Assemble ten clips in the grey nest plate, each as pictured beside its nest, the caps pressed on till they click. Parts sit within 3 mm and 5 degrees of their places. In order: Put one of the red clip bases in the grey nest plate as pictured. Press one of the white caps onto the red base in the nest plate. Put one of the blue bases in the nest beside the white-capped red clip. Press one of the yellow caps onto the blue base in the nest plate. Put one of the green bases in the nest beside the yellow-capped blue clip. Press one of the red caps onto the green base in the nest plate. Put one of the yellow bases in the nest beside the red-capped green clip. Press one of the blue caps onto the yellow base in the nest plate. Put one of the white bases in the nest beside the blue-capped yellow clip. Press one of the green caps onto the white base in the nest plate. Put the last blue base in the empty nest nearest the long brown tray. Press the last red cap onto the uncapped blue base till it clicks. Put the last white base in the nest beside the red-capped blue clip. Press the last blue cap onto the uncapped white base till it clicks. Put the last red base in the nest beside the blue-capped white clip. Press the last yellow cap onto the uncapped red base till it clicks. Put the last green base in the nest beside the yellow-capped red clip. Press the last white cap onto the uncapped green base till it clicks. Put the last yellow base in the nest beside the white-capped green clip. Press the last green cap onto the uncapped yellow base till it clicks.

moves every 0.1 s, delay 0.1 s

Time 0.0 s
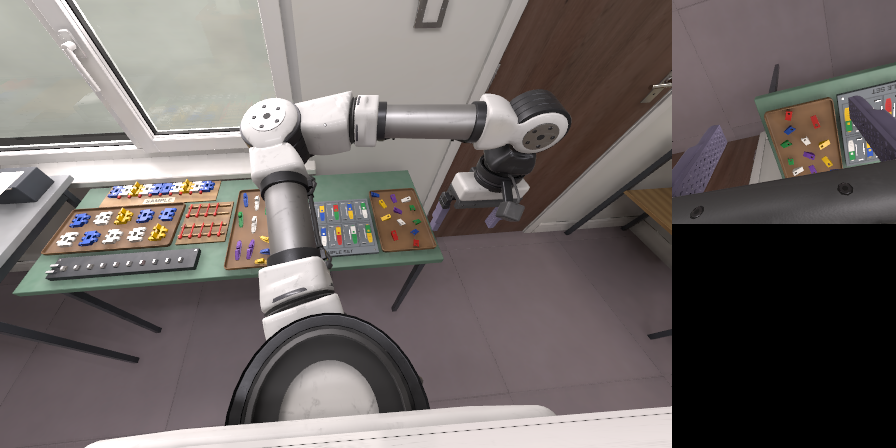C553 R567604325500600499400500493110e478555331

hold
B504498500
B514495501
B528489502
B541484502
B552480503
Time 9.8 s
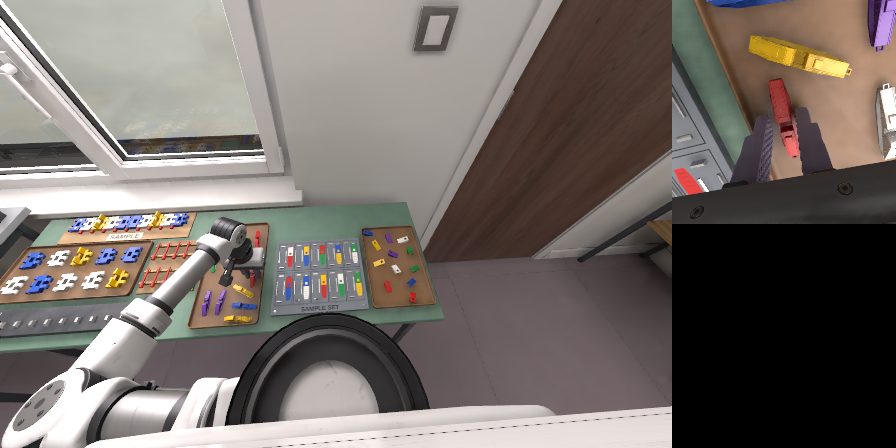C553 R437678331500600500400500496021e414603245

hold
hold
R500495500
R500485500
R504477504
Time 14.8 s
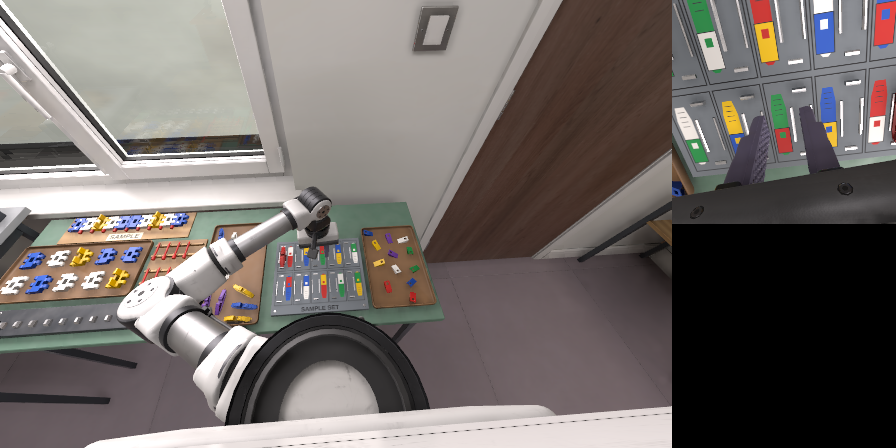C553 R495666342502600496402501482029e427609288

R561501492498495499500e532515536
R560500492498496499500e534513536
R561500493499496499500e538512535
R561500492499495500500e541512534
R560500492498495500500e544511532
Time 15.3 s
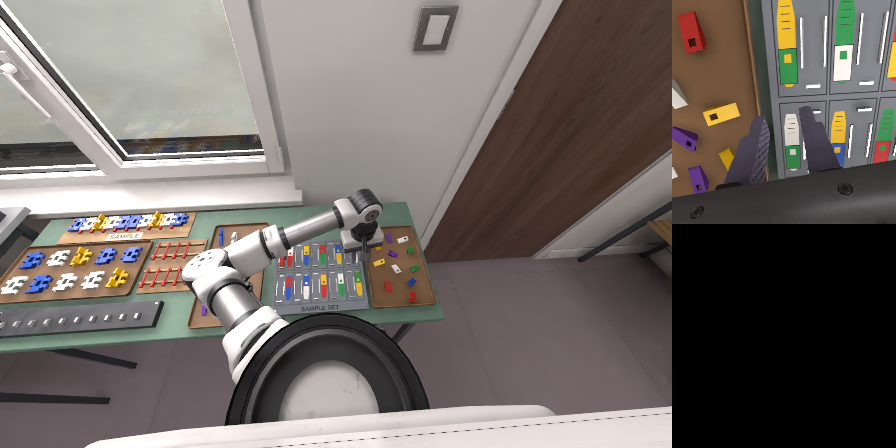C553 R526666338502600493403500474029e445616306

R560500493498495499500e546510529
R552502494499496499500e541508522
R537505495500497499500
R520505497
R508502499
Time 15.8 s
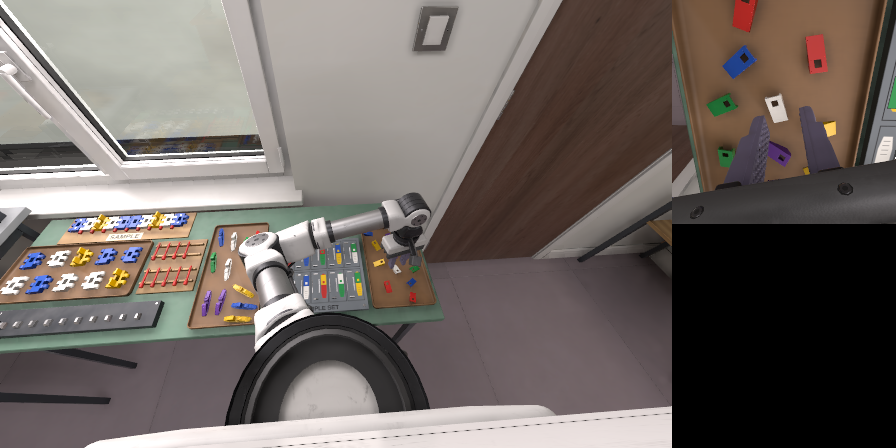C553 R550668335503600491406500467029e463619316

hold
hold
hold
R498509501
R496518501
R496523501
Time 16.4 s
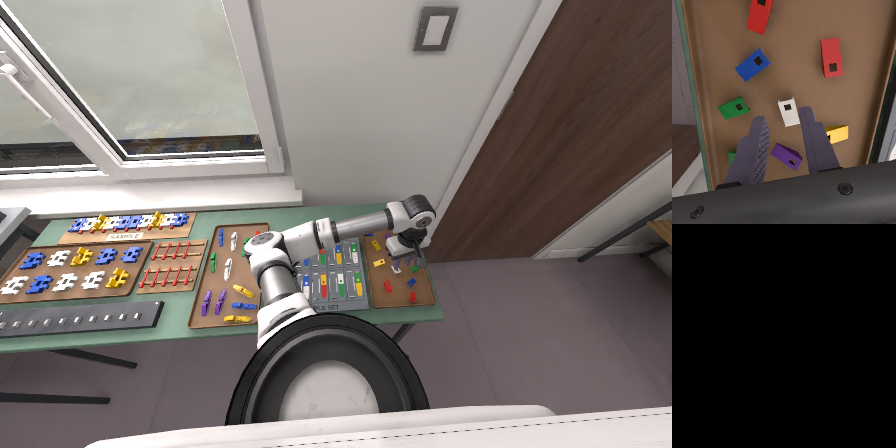C553 R551670335503600491405500467029e462620315

R498521500
R500515500
R500509500
hold
hold
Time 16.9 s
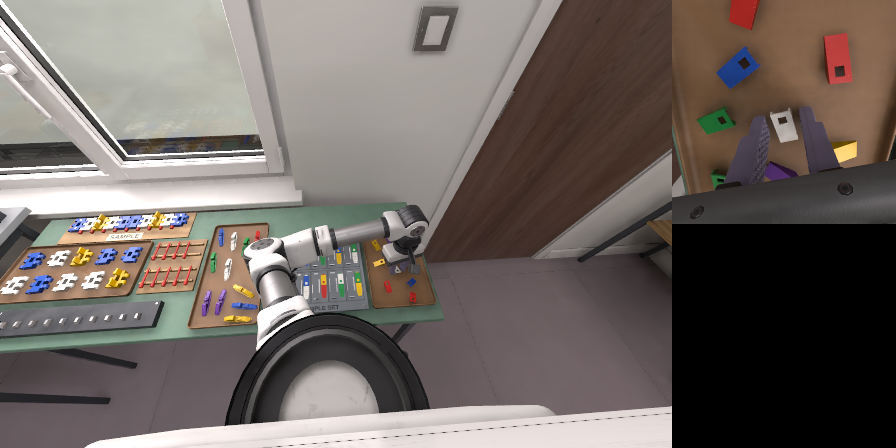C553 R550678335503600491405500467029e462622314

hold
hold
hold
R500500500500499500471
hold
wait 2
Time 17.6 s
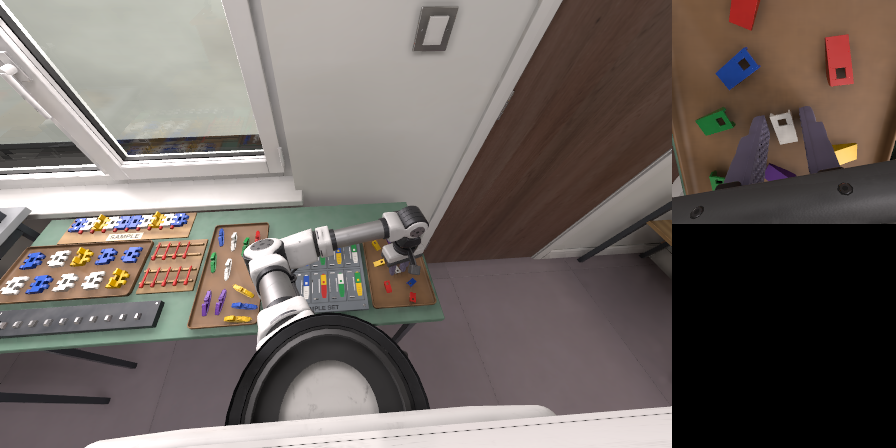C553 R550678335504600491406500466016e462622314

hold
hold
R500495500e501501500
R500485500e501498502
R496477501500501500500e497493503
R489474502e491489502
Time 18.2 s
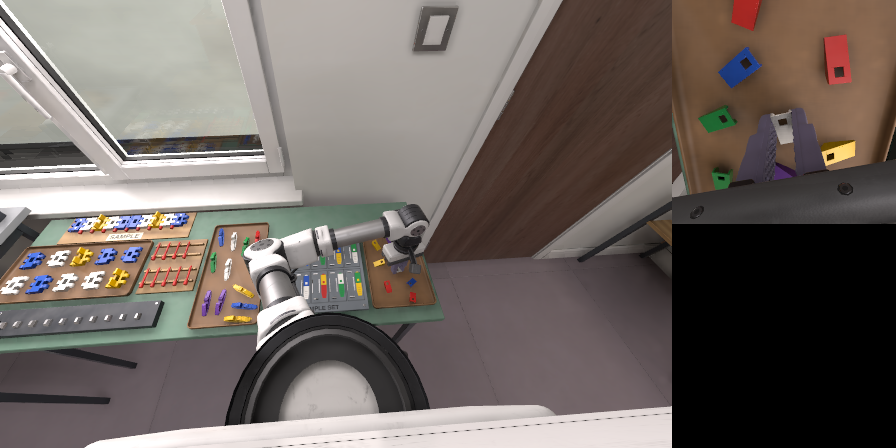C553 R550674335504600491406500467016e462621314

R474478505500502501500e479488495
R456486508501503501500e466489485
R444494510501505501500e457489476
R439499510501505501500e456489471
R439500510501505501500e459488469
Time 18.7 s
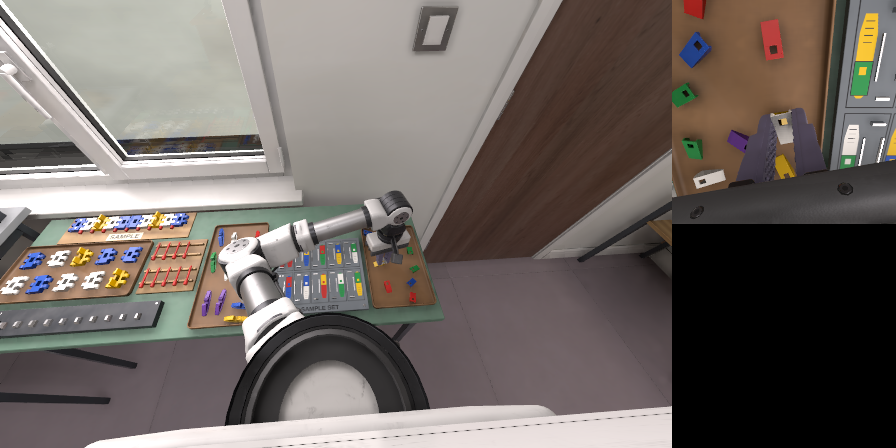C553 R531667338503600493404500472016e445616306

R440500510502505501500e461488468
R440500510502505501500e465488467
R439500510502505501500e469487467
R440500510501505501500e472487467
R440500511501504501500e475487468
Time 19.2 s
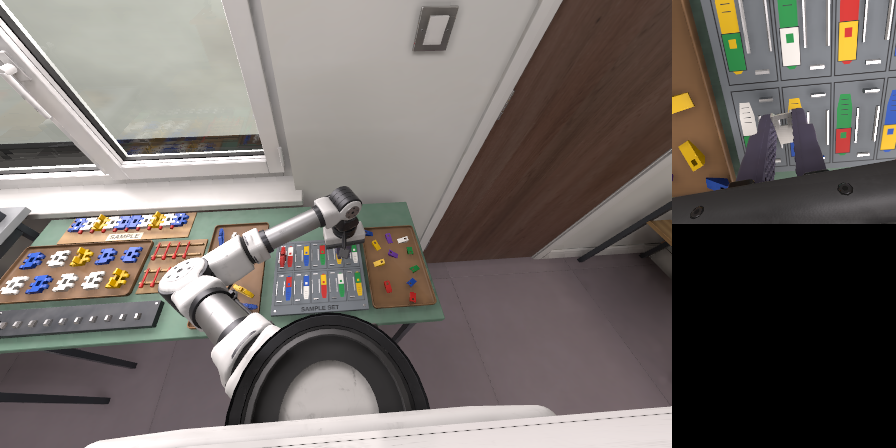C553 R501667343501600496402500481016e428609289

R440500511501504500500e478486469
R440499510502505500500e480485470
R440500510502505501500e484488473
R440503510502505501500e487491475
R448506509502504501500e491494480
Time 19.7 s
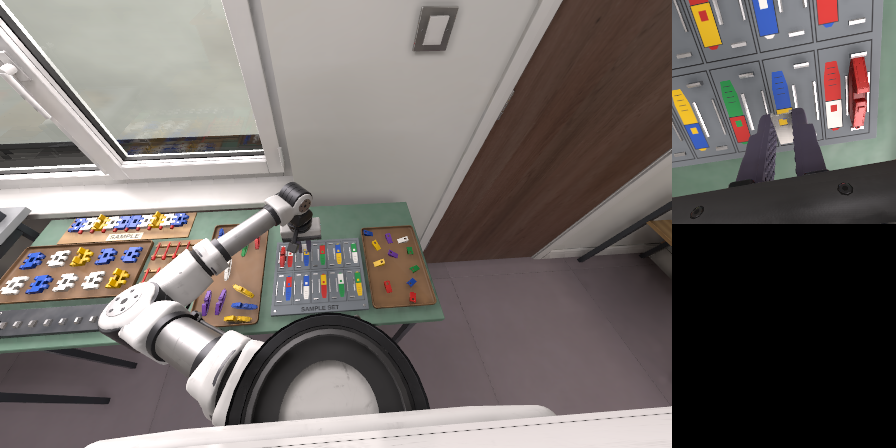C553 R471667348500600498401500489016e419603274

R463509506501503501500e495498486
R480508503
R492505501500501500500
hold
hold
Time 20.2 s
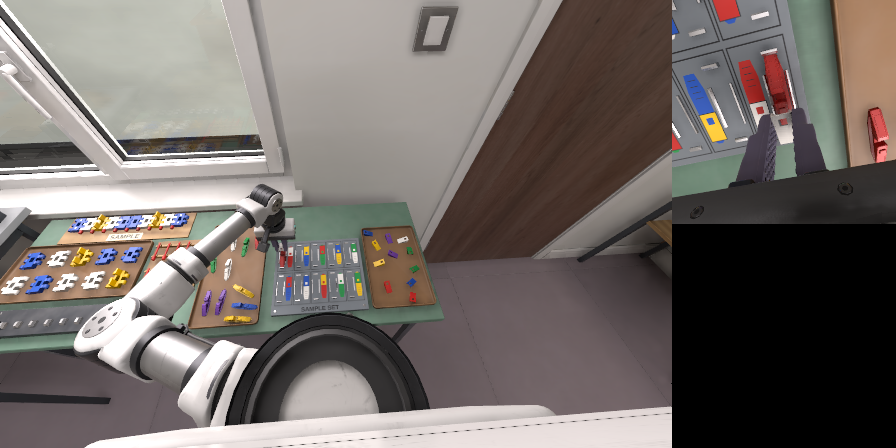C553 R457670350500600500400500493016e417603270

hold
hold
R501500500
hold
R501500501
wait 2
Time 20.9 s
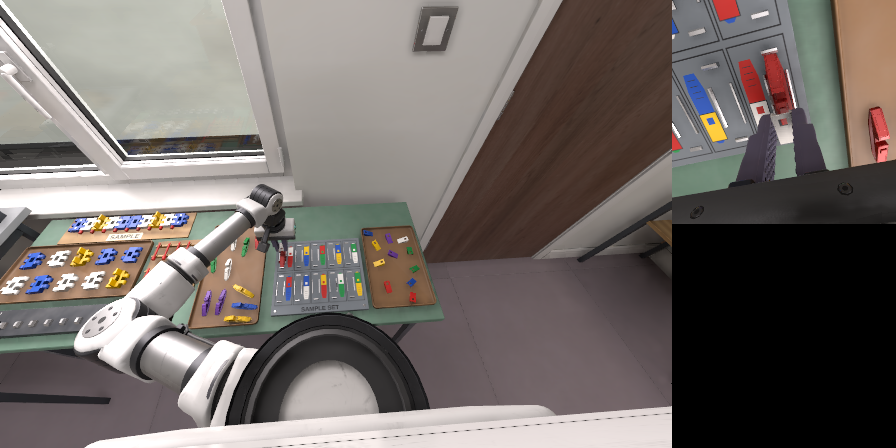C553 R458670351500600500400500493016e418603271

hold
R500505500500500499500
R500510500
R500511500500500499500
R500509500
hold
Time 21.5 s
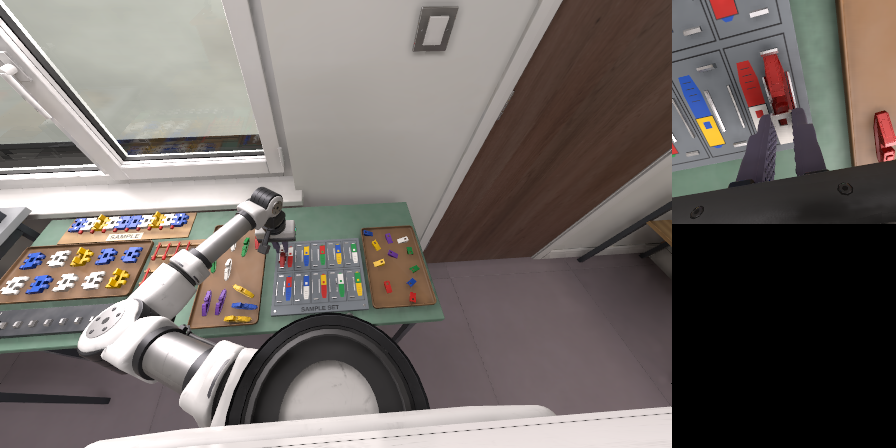C553 R458673351501600500400501493016e418604270

hold
R499500500
R499496500
R499497500
R500500500
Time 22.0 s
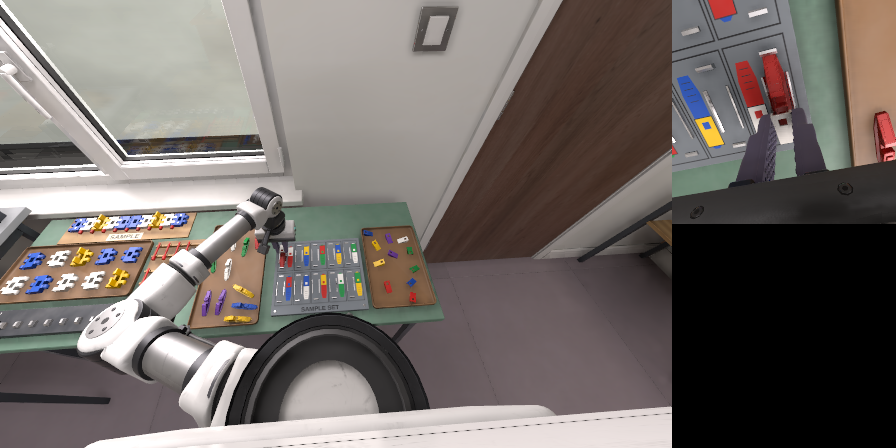C553 R457672351501600500400501493016e418604270

R500505500
R500507500
R500505500
hold
hold
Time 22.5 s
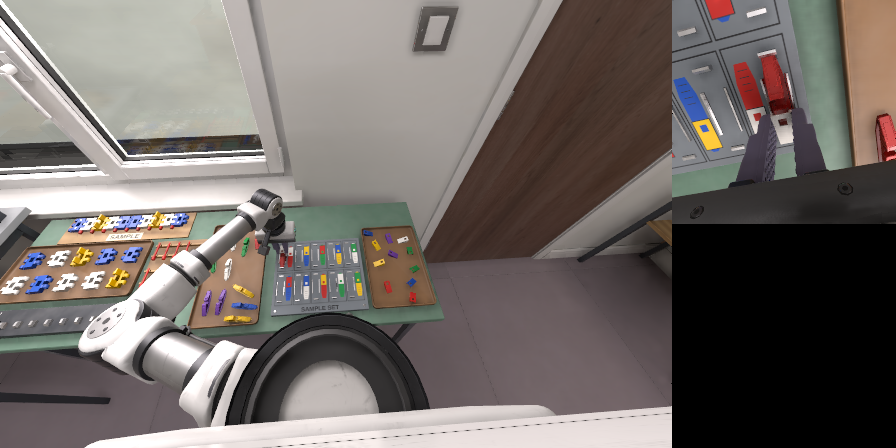C553 R457674351501600500400501493016e418605270

R500506500
R500511499
R500513499
R500515499
R500516499
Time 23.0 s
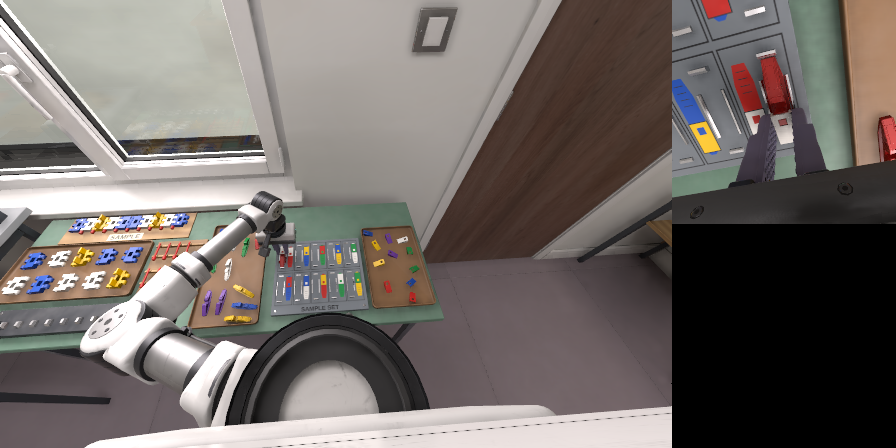C553 R457676352501600501400501493016e418605271

R500515499e503509500
R500506499e502506500
R501498499
R501496499
hold
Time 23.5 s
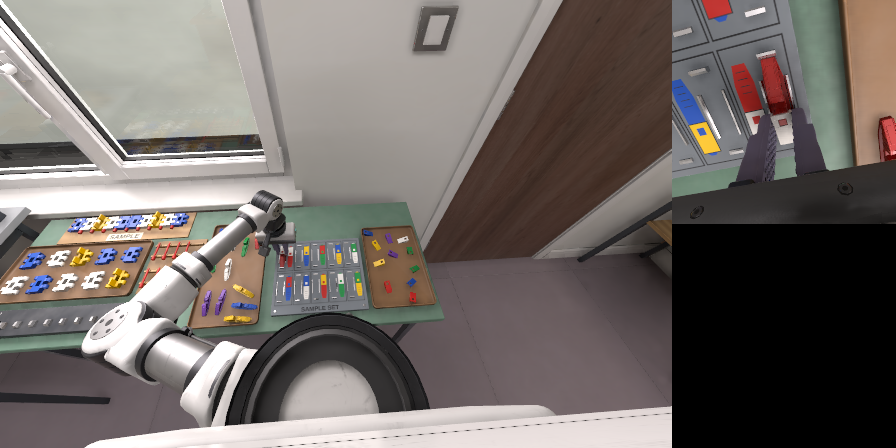C553 R457675351501600500400501493016e418605270

R500498500
hold
hold
R500503500
R500506500
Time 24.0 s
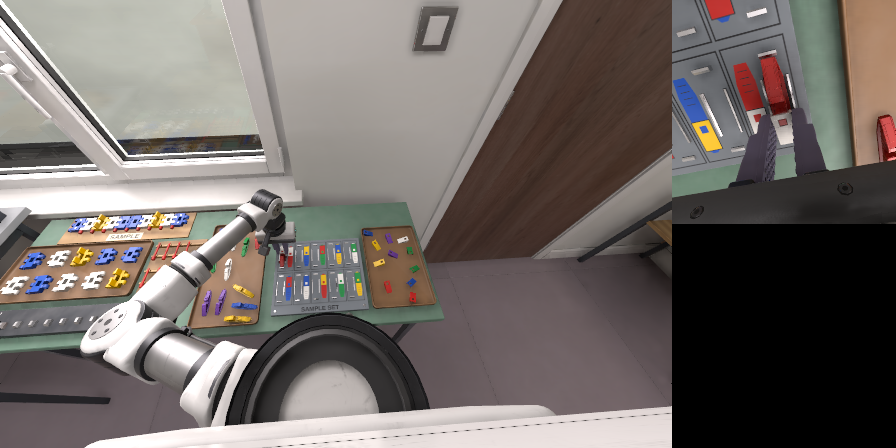C553 R457675351501600500400501493016e418605270

R500506500
hold
hold
R500503500500500500510
R500503500500500500507
hold
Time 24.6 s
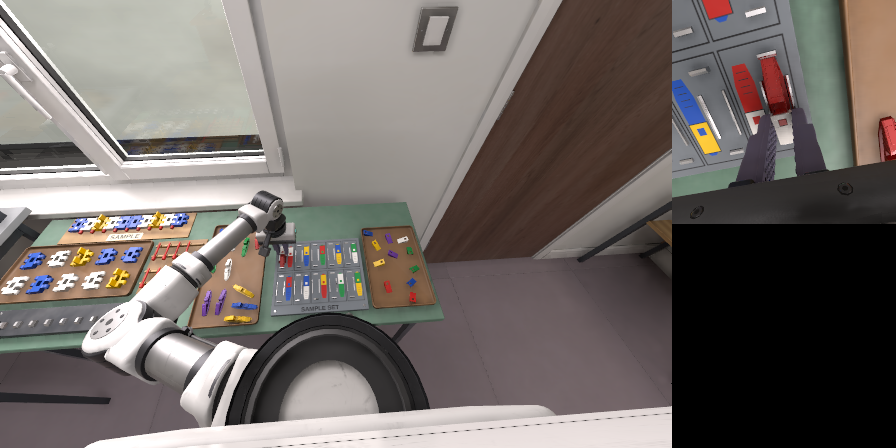C553 R457676351501600500400501493025e418606270

hold
R501494500
R501485500
R498476496500496500500
R493476488500489500500
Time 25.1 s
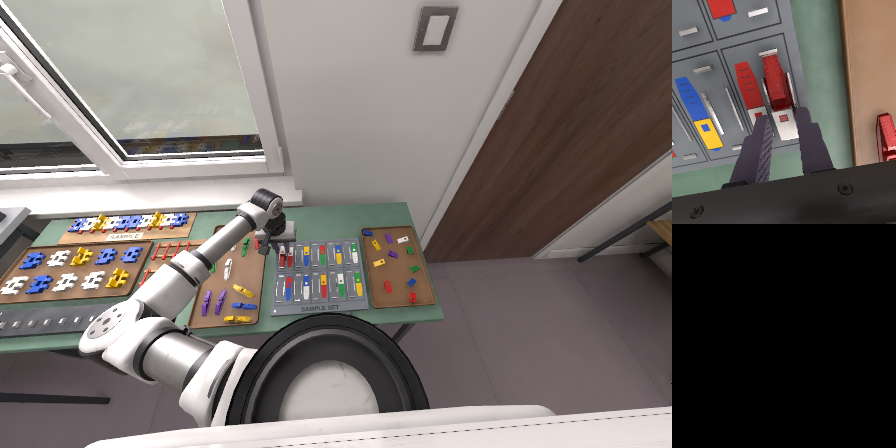C553 R457671350501600500400501491023e417604270

R486482474500476500500e492500469
R478492456500460500500e493509448
R471499444500449500500e496513433
R468500440500445500500e502514427
R469501439499445500500e509516427
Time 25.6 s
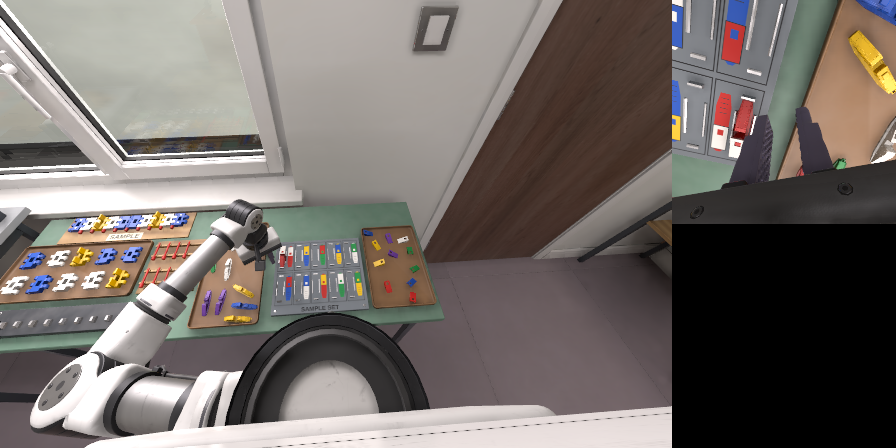C553 R446666329501600501429501430023e415607244

R469501439499444501500e515514428
R473502447499452501500e517511440
R481502462499466500500
R490503480500481500500
R496502492500492500500
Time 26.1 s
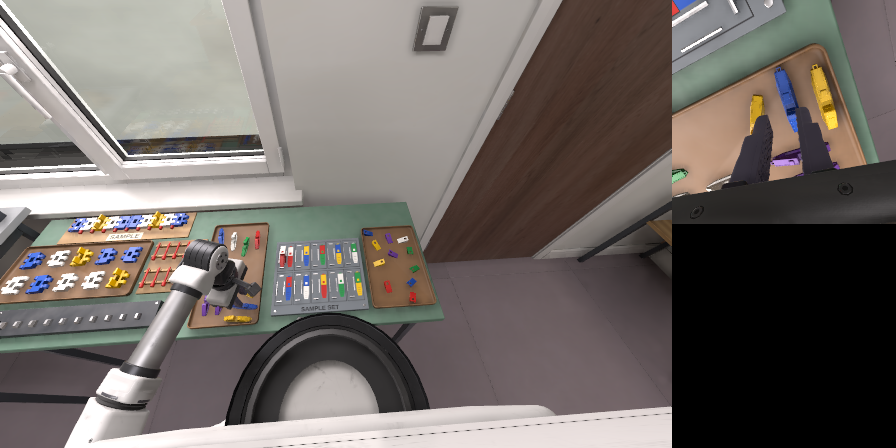C553 R435667307500600501492501400023e423612217

hold
hold
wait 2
R499509502
R498518503
R499523502
